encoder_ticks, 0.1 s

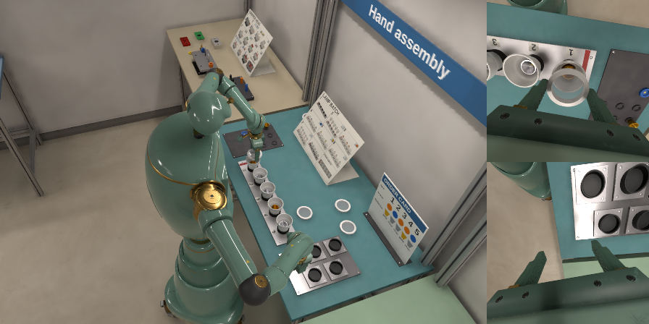R joints 82 77 -104 122 -130 84 -84, 330 -357 154, -1 0 -100, 96 30 -1, 85. L joints 78 73 -107 127 90 -81 86, 311 322 130, 1 0 -100, -7 100 0, 73. Torso joints 460. Base. Camera -2 -1026 1547, 13 67 -73, 99 -17 2
2976,2924,865,3437,572,3006,1098,85,2936,2881,835,3488,3071,1125,3025,73,460,0,0,2048

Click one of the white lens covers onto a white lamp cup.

2976,2924,865,3437,572,3006,1098,85,2929,2879,833,3486,3062,1131,3025,69,460,0,0,2048
